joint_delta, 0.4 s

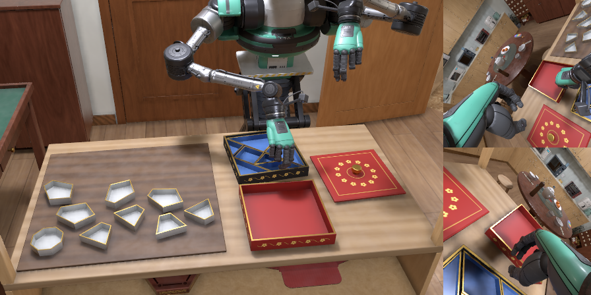R joints 77 40 -83 100 44 -68 55, 558 -97 93, 1 -7 -100, 98 18 -1, 18, tips 15 30 124, 24 63 126, 6 63 125, -10 40 66, -21 39 60. L joints 103 34 -69 99 71 -90 35, 527 63 369, 6 13 -99, -91 41 0, 22, tips 15 -28 125, 24 -65 126, 6 -65 125, -10 -40 66, -21 -39 60. Torso joints 280. Base. Camera 1658 -414 965, -80 10 -59, 12 99 0

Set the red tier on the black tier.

R514507485471520547384501t500500500i500500500m500501500r500500500l500500500 L460487475480462566397489t500491497i499505498m500505498r500500499l501500498 B500500500
